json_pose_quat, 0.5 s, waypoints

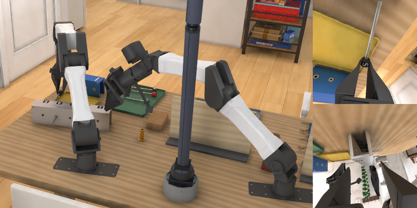R 318 289 897, -3 79 -61, -100 -4 0, 75. L 473 525 846, 9 7 -99, -1 100 7, 19. Camera -1098 -46 1634, 89 11 -45, 15 -99 5
{"right": {"position": [0.318, 0.289, 0.897], "rotation": [0.306, -0.646, 0.623, 0.317], "gripper": 0.075}, "left": {"position": [0.473, 0.525, 0.846], "rotation": [0.045, -0.006, 0.998, 0.034], "gripper": 0.019}}

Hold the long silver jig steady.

{"right": {"position": [0.322, 0.294, 0.884], "rotation": [0.310, -0.643, 0.624, 0.317]}, "left": {"position": [0.469, 0.529, 0.842], "rotation": [0.046, -0.001, 0.999, 0.025], "gripper": 0.009}}
